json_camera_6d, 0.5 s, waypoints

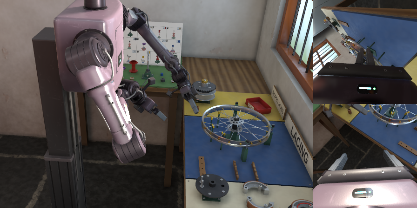R -7 35 1503, 49 46 74, 62 41 -67, 110. L 195 34 1674, 37 86 -35, 36 21 91, 7. Base. Camera 952, 4 -87 -50
{"right": {"position": [-0.007, 0.035, 1.503], "rotation": [0.615, -0.784, 0.089, 0.622, 0.412, -0.666], "gripper": 0.110}, "left": {"position": [0.195, 0.034, 1.674], "rotation": [-0.860, 0.457, 0.229, 0.356, 0.214, 0.910], "gripper": 0.007}, "base": [0.000, 0.000, 0.000]}

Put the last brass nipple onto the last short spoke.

{"right": {"position": [-0.007, 0.035, 1.503], "rotation": [0.615, -0.784, 0.089, 0.622, 0.412, -0.666], "gripper": 0.110}, "left": {"position": [0.247, 0.009, 1.754], "rotation": [-0.444, 0.606, 0.660, 0.810, -0.043, 0.585], "gripper": 0.000}, "base": [0.000, 0.000, 0.000]}
